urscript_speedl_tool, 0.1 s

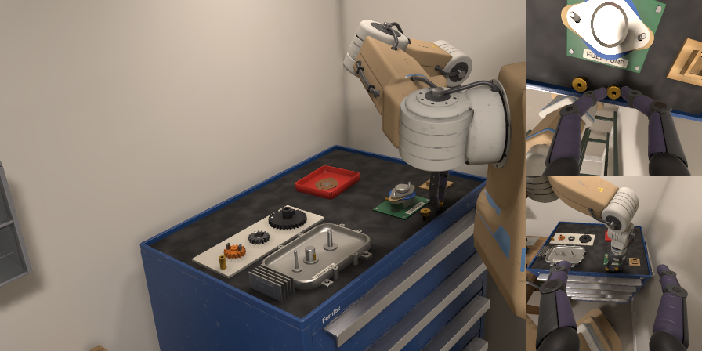R 438 310 1078, -64 50 59, 68 0 74, 126, tips 0 -74 146, 0 74 147. L 320 609 1214, 0 100 0, 47 0 88, 17, tips 0 16 146, 0 -17 146. Base. Camera 634, -4 39 92, 100 10 0

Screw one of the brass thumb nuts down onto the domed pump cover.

speedl(in_tool([0.000, 0.000, 0.000, 0.00, 0.00, 0.00]), a=5) # right
rq_move(0) # right
set_thumb([0.000, 0.000, 0.000]) # right
set_index([0.000, 0.000, 0.000]) # right
speedl(in_tool([0.000, 0.000, 0.000, 0.00, 0.00, 0.00]), a=5) # left
rq_move(253) # left
set_thumb([0.000, 0.000, 0.000]) # left
set_index([0.000, 0.000, 0.000]) # left
set_base([0.000, 0.000, 0.00])
